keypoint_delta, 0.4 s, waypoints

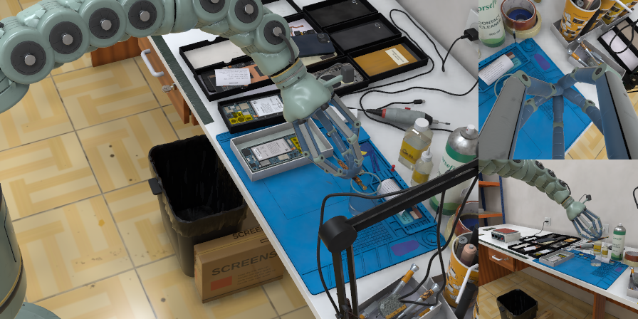R 229 977 924, 58 72 -38, -79 39 -48, 6, tips 0 3 189, 8 -2 188, 5 8 189, -9 12 192, -7 -2 192. Camera 1158, 2 72 69, 100 -3 0

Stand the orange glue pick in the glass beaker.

R502499509516482497506487485t500512494i484505492m489485492r516478487l526509486
